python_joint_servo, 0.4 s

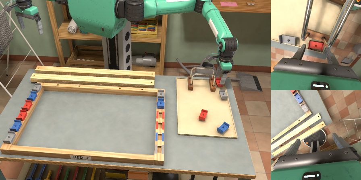R joints 115 36 -89 110 -66 98 -105, 486 -120 321, 0 0 -100, 0 -100 0, 110. L joints 90 133 -99 97 -91 81 -96, 99 788 62, 0 0 -100, -87 -49 0, 68. Torso joints 593. Base. Camera 1377 935 1012, -67 -35 -65, -46 89 0
right.servo_j([2.001, 0.633, -1.554, 1.914, -1.149, 1.704, -1.828])
right.gripper.move(0.110)
left.servo_j([1.566, 2.315, -1.730, 1.691, -1.587, 1.412, -1.684])
left.gripper.move(0.068)
torso.move(0.593)
base.move(0.000, 0.000, 0.000)

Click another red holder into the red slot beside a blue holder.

right.servo_j([2.000, 0.633, -1.555, 1.915, -1.150, 1.704, -1.828])
left.servo_j([1.594, 2.309, -1.792, 1.679, -1.609, 1.372, -1.685])
